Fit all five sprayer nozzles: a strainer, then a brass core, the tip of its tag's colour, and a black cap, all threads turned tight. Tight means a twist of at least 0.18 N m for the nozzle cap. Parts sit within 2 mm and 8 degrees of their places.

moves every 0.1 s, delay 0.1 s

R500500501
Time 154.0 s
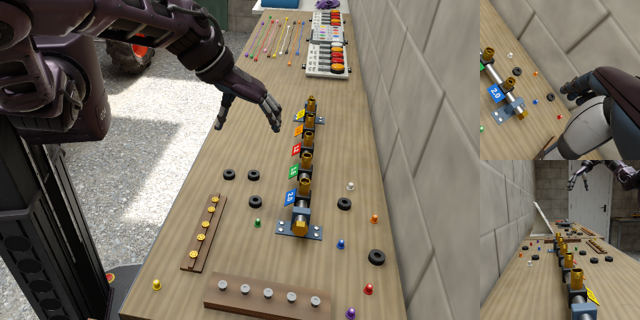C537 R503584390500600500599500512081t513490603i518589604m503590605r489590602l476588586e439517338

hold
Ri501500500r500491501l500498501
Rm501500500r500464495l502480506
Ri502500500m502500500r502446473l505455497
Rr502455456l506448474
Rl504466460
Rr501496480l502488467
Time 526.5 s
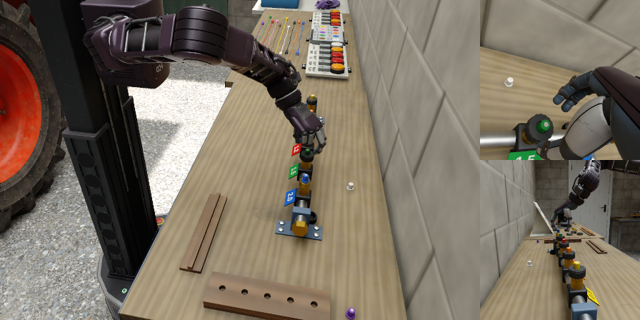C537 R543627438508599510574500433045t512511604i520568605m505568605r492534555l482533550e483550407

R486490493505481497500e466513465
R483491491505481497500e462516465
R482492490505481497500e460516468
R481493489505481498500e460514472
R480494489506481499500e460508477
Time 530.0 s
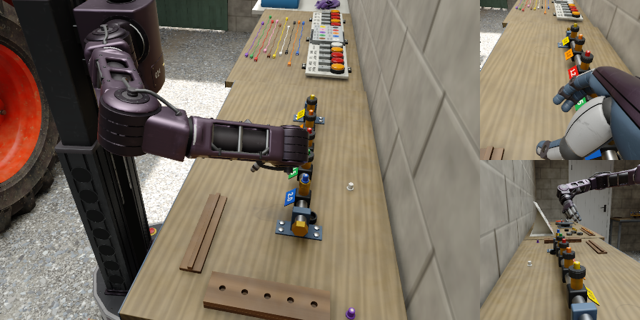C537 R514621411453583532556500583045t512511604i520568605m505568605r492534555l482533550e458571370

B511442570
B511442570
B510444568
B509447564
B508451559
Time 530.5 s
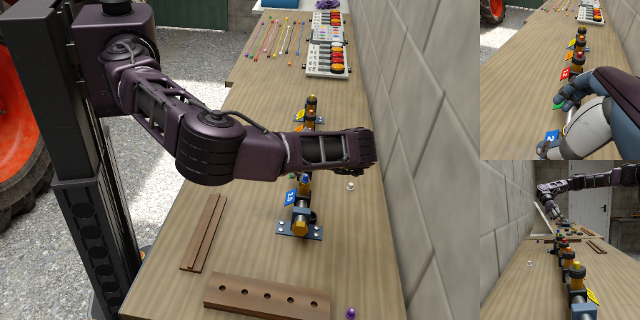C537 R534621408447582519534500594045t512511604i520568605m505568605r492534555l482533550e489570354

B507459550
B506467539
B504477527
B502487515
hold
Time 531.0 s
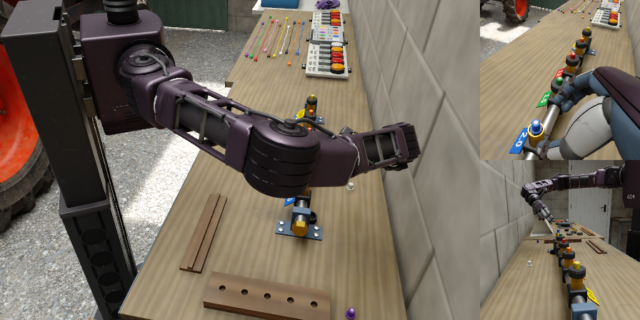C537 R547622408445582511520500598045t512511604i520568605m505568605r492534555l482533550e513570348

hold
hold
hold
hold
hold
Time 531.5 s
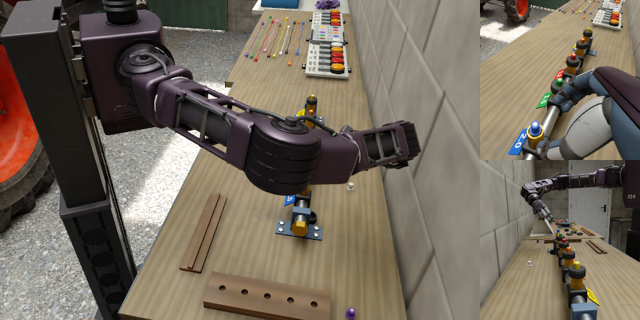C537 R547621409445583511519500598045t512511604i520568605m505568605r492534555l482533550e514570348

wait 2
Rt501499500i500501500m500499500
Rt501494501i499506501m500490496
Rt500487501i496513501m499475482
Rt500482499i495517499m500471466
Rt500484498i495514498m501480464
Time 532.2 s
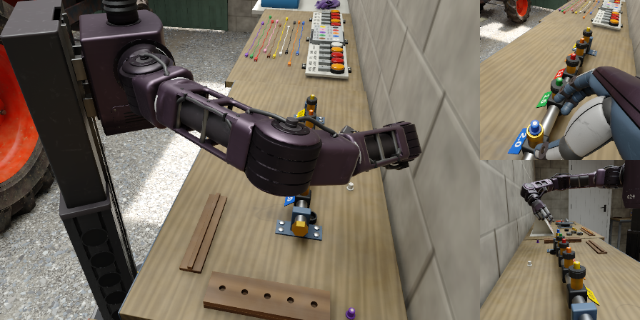C537 R547621408445583511519500598048t513505605i519575606m504557600r492534555l482533550e514570348

Ri496508498m501492478
hold
Rm500500495
Rm500500496
R500505500t500512501i500489501
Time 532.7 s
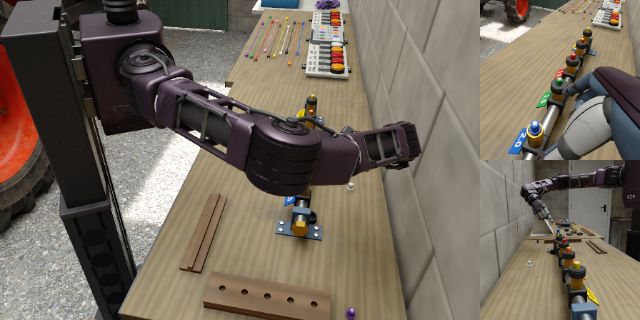C537 R547621408445583511519500598061t513489603i513588604m505537565r492534555l482533550e514570348

R502513499i500488501
R503522499t500515501i500488501
R503528499t500512500i500490500
R501530498t500505500i500495500
R500530498t501512499i501486499m500500498r500500499l501500499
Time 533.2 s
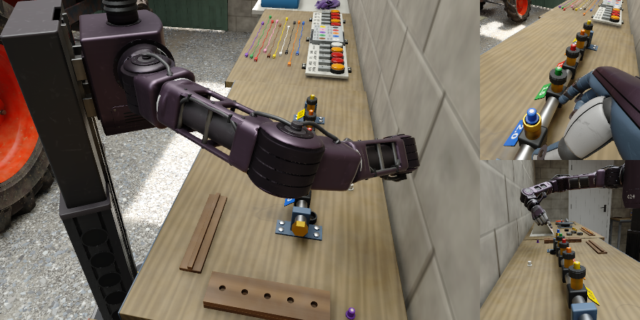C537 R548629408445582511519500598038t513505605i513574606m505537562r492534555l482533550e515573349

R499530498500501499500t500502500i500498500m501500500r500499500l501500500
R498530498t501513499i501488499m500500499r500500499l500500499
R498528499t499498500i499504500m500500501r500500501l500500501e504509506
R498525499
R499517500
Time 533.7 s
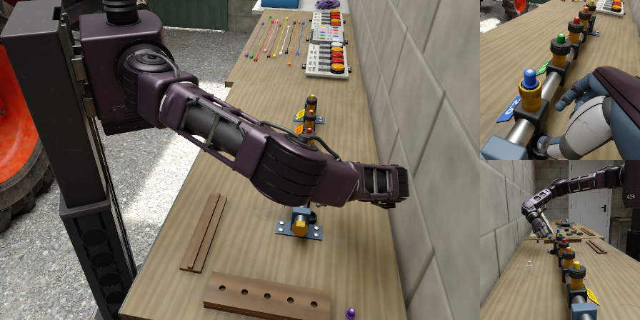C537 R548644407445583512520499598021t513516604i513562605m505537561r492534555l482533549e517579352

Rt500497500
R499501501
hold
hold
R498509501t500502500i500499500
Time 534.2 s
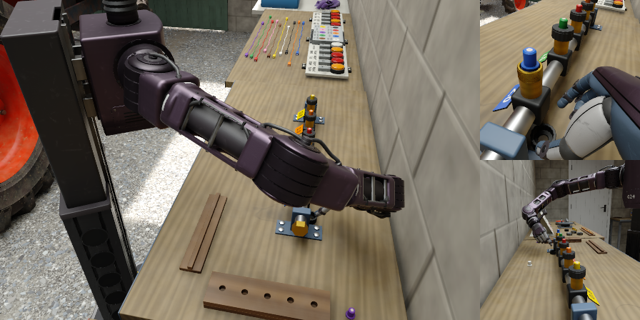C537 R548649406445583512520500598030t513511604i512569605m505537562r492534556l482533550e518581353

R496518501t500506500i500494500m500500499r500500499l500500499
R494521502t500501500i500499500m500500501r500499500l500499500
R494518502
R494514502i500502500m500500501
R495510501
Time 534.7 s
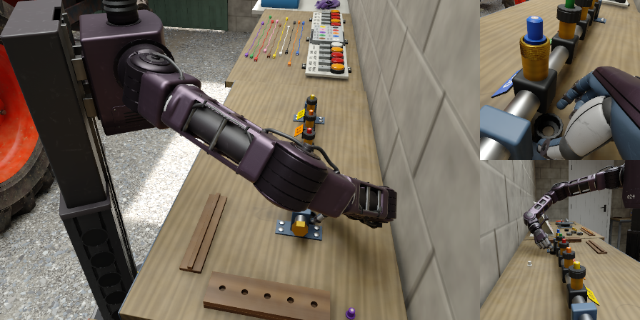C537 R546657407445583512520499598027t513512604i512567605m505537563r492533556l482532550e519585355

R496506501r500501500l500501500
hold
R498501501
Rt502505500i500495500
hold
Ri500495500
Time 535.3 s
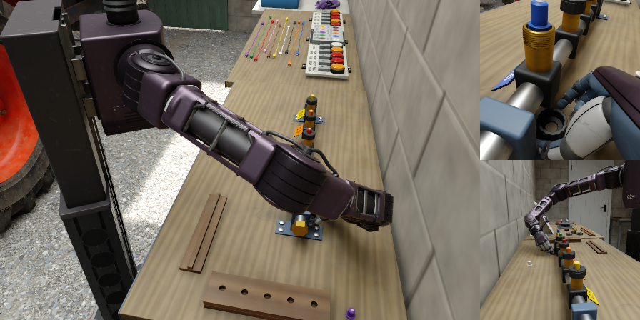C537 R545659407445583511520500598028t511512604i512566605m505537563r492534556l482533550e519586355

R498501501500501500500i500495500
Rt501505500i500495500
Ri500495500
Rt501502500i500499500
Rt502507500i501494499m500500499r500500499l500500499
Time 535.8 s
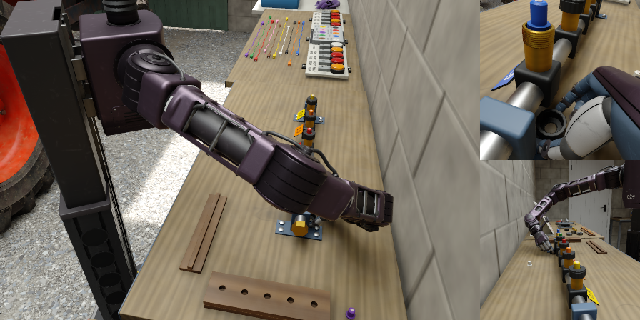C537 R545659407445583512521500598024t511512604i512560606m505537563r492534556l482533550e518586355

Rt502511499i502490498m500500497r500500497l501500498
Rt502514498i502488497
Rt501513498i501487497m500500497l501500498
R498500500m500500497r500500498l500500498
Rr500500498l500500498
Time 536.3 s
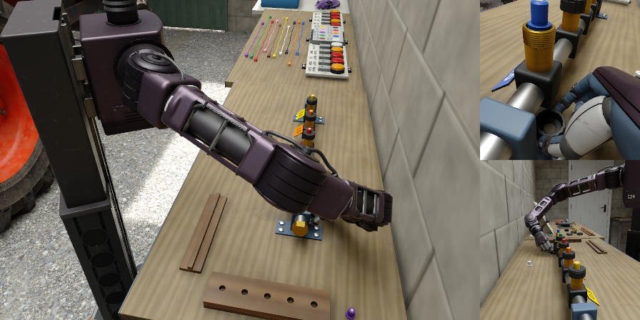C537 R545659407445583512521500598018t513517604i513557605m505537560r492534553l483533548e518586355

Rm500500497r500500498l500500498
Rr500500498l500500498
hold
Rm500500498r500500498l500501498
hold
R499499500
R500496500m500501498r499501499l500501499
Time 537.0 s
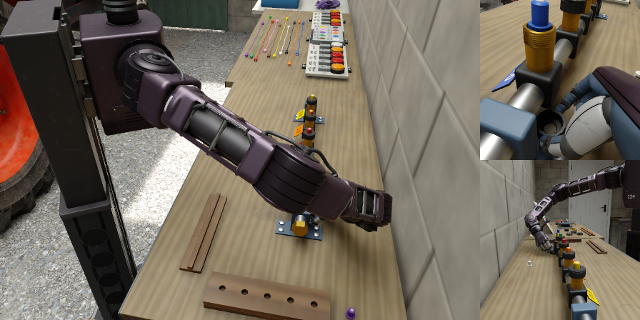C537 R545659407445583512521500598018t512517604i512557605m505537555r492534549l482534544e518586355

R502494499
R506493499t500507499i502491498
R509491498499500499500t500504500i501494499r500501499
R510488499499500496500m500500501r500501500l500500501
R508482499499500493500t500505499m500500502r500500501l500499501
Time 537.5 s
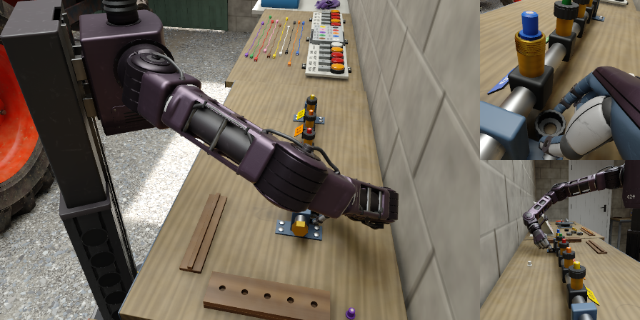C537 R548656406446583511521500598019t512516605i513557605m505538553r491535548l482535543e519585355

R505475500498500491500i501495499
R502466500498500490500m500499502r500500501l501499501
R501459501498500488500
R499456501498500487500
R497456501497500486500t501507499i501494498
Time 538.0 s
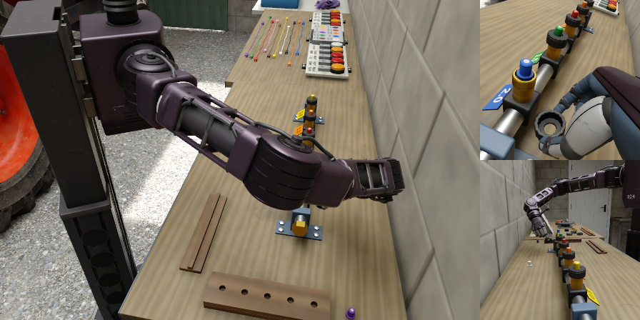C537 R551641406461592509521500598019t512516604i513557605m506537556r492535549l482534545e514577348

R495459503497501486500t501508499i501492498m500501499
R495465506497503486500t501509499i501491498r500500499l500501499
R495472511497505486500t501511498i501490498m500501498r500501498
R495479516496505486500t501512498i501489497
R495486521496505486500t501508499i501493498l500500499
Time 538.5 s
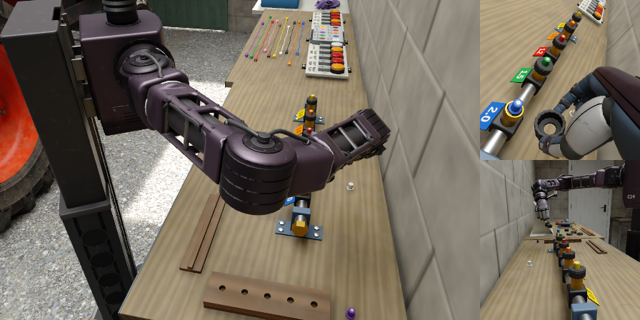C537 R550624408485599504526500597019t512516604i513557605m505538554r492536548l482535544e505571340

R494492524496506485500t500505499i500495499
R494496526496506485500m500499501r500499501l500500501
R493499526495506485500m500499502r500499502
R494501522495505487500
R496501516497504489500e507496507
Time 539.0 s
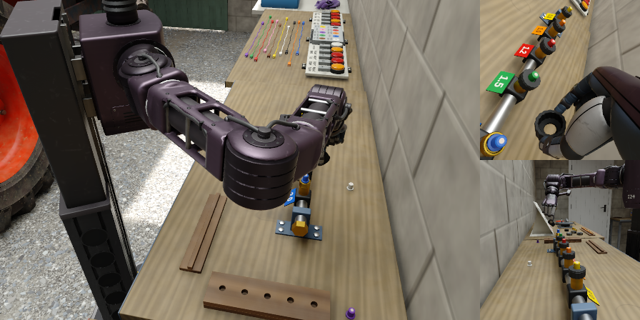C537 R548621420511599495535501594019t512516604i512557605m506537555r492535549l482535544e506570341

R498500509498503493500
R499499504499502496500
R499500501
hold
hold
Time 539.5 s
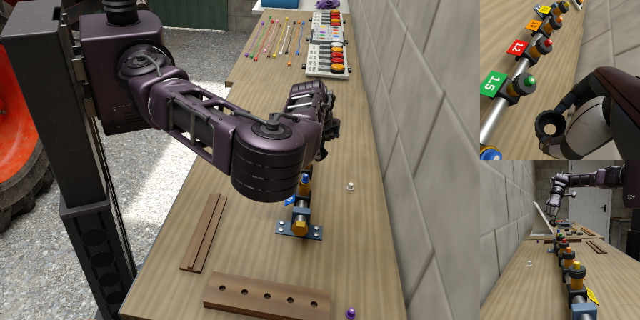C537 R548621423519598492538500592019t512516604i512557605m506537555r492535549l482535545e508568343

hold
hold
R500500501
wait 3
B499501497
R499500501 B497503487
B493507473
B489511458
